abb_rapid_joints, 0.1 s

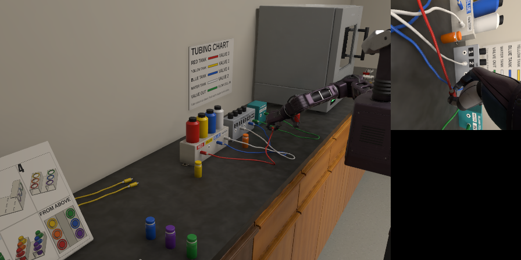R joints 96 63 -109 120 33 -65 36, 522 -270 59, 26 -53 -81, 89 45 0, 2, tips 13 29 104, 14 51 105, 5 37 54, -8 35 49, -18 35 44. Torso joints 713. Base. Camera -142 1248 653, 55 -76 -35, -81 -59 1
MoveAbsJ [95.5,63.2,-109.2,120.5,33.3,-65.3,36.1], vmax, fine, tool0;
g_MoveTo 2.3;
Set_thumb [12.7,29.2,103.9];
Set_index [13.6,51.2,104.9];
Set_middle [5.5,37.1,54.1];
Set_ring [-8.1,35.2,48.9];
Set_little [-18.3,34.9,44.3];
Set_torso [713.4];
Set_base [0.0,0.0,0.0];

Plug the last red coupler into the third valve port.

MoveAbsJ [95.6,62.5,-109.1,120.9,33.3,-66.3,36.6], vmax, fine, tool0;
g_MoveTo 0.0;
Set_thumb [13.0,34.9,102.1];
Set_index [14.4,45.3,103.1];
Set_middle [5.4,36.7,53.5];
Set_ring [-8.1,35.2,49.0];
Set_little [-18.1,34.9,44.3];
Set_base [3.1,-25.0,2.1];
